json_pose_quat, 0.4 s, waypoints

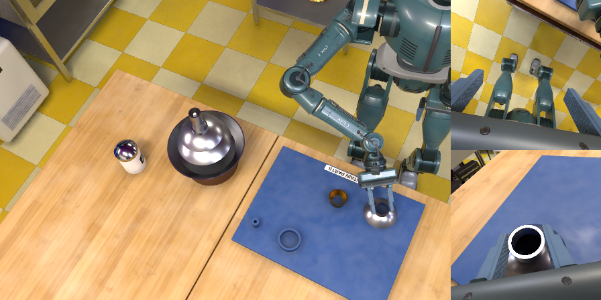R 578 -37 55, 79 35 -50, 41 -91 0, 45. L 347 61 248, 0 0 -100, 0 -100 0, 110. Base. Camera 1182 -144 1539, -40 -26 -88, -30 94 -14
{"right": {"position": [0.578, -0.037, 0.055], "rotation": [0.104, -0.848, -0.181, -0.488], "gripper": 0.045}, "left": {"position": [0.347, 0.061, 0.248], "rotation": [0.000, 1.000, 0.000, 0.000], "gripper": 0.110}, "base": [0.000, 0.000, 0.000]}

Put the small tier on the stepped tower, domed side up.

{"right": {"position": [0.576, -0.067, 0.122], "rotation": [0.090, -0.851, -0.161, -0.491], "gripper": 0.035}}
